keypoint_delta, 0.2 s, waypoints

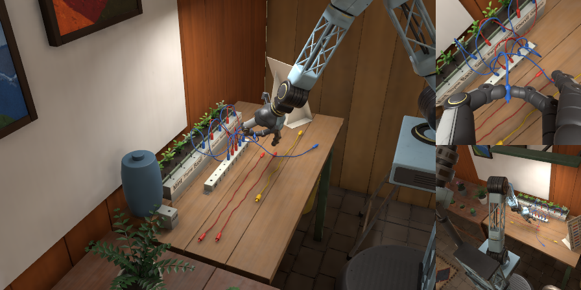R 112 790 1400, -44 79 43, 88 31 35, 4, tips 0 -16 157, 30 95 176, 0 12 159, -30 94 176. Base. Camera 1750, -2 51 86, 100 3 0

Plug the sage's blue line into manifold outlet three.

R466517463511472551504467547t500513493i500500500m500479487r500501500 B500500500
